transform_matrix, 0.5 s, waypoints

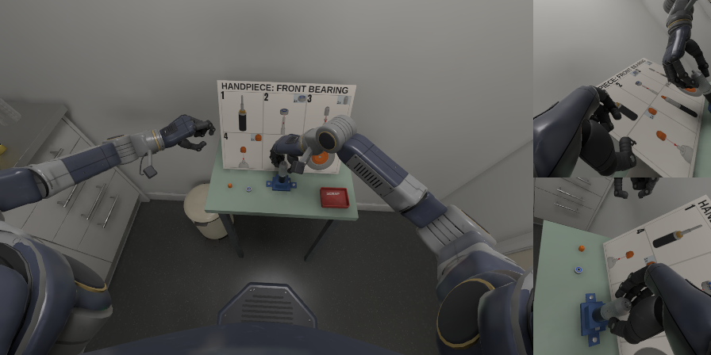R 499 -30 116, 0 0 -100, 57 82 -1, 30, tips 15 24 124, 22 69 126, 4 70 125, -12 70 122, -28 72 109. L 559 201 162, 37 -60 -71, -37 60 -71, 16, tips 17 -25 106, 17 -69 108, 6 -43 75, -10 -40 66, -22 -39 59. Base. Head 3 58. Camera 103 4 693, 52 2 -85, 5 -100 0
right matrix: -0.822 0.569 -0.002 0.499 0.569 0.822 -0.005 -0.030 -0.001 -0.005 -1.000 0.116; gripper: 0.030; thumb: 0.015 0.024 0.124; index: 0.022 0.069 0.126; middle: 0.004 0.070 0.125; ring: -0.012 0.070 0.122; little: -0.028 0.072 0.109
left matrix: -0.851 -0.372 0.372 0.559 -0.526 0.603 -0.600 0.201 -0.001 -0.706 -0.708 0.162; gripper: 0.016; thumb: 0.017 -0.025 0.106; index: 0.017 -0.069 0.108; middle: 0.006 -0.043 0.075; ring: -0.010 -0.040 0.066; little: -0.022 -0.039 0.059
base: 0.000 0.000 0.000
head: 0.048 1.018

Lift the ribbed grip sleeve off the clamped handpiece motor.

right matrix: 0.077 0.997 0.002 0.499 0.997 -0.077 -0.004 -0.029 -0.004 0.002 -1.000 0.117; gripper: 0.029
left matrix: -0.850 -0.372 0.372 0.559 -0.526 0.603 -0.600 0.201 -0.001 -0.706 -0.708 0.162; middle: 0.006 -0.043 0.074; ring: -0.010 -0.040 0.065
